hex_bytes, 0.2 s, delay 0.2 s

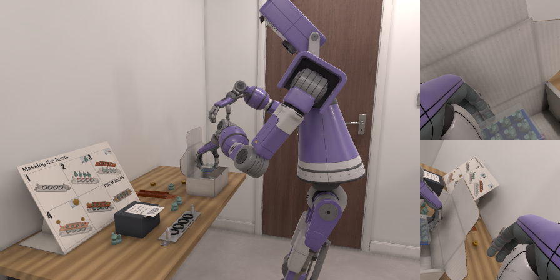R 53 209 1616, -15 98 -9, -85 -18 -50, 68, tips 15 5 125, 21 88 126, 4 89 126, -13 89 122. L -12 388 1376, 6 98 19, 95 0 -30, 52, tips 15 -12 125, 21 -78 126, 4 -78 126, -12 -78 122. Base. Camera 511, 0 19 98, 100 1 0

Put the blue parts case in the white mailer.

8008008008008008004A18008008008008008008008008008008008008008008007F97F28089E6800800800800800800800800800800800800800800800
